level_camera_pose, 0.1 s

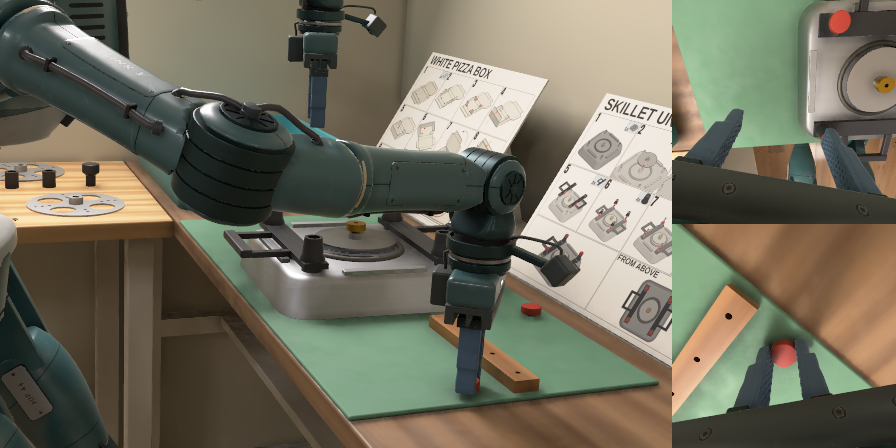R 162 418 1002, 0 100 0, -26 0 -96, 24. L -16 229 1504, 1 100 -1, 6 -1 -100, 80. Base. Camera 1241, 1 25 97, 100 -6 0
R541605500500600500474500404024 L496557626501600499506499400080 B500500500

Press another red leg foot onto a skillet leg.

R540602501500600500474500404000
